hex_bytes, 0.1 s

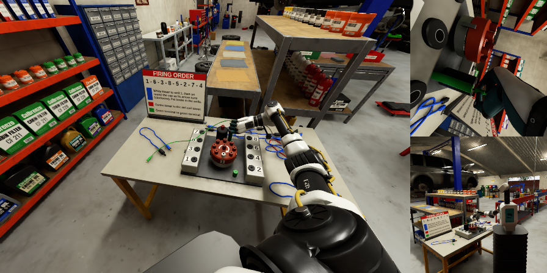R 146 512 616, -62 46 64, -72 1 -70, 0, tips 16 36 106, 18 57 108, 6 46 63, -10 43 56, -22 42 51. Base. Head -30 42. Camera 652, 1 69 73, 100 -1 0

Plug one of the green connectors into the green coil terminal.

82D7FC816869801836FFF800800800800800800800800800800800800800800800800800800800800
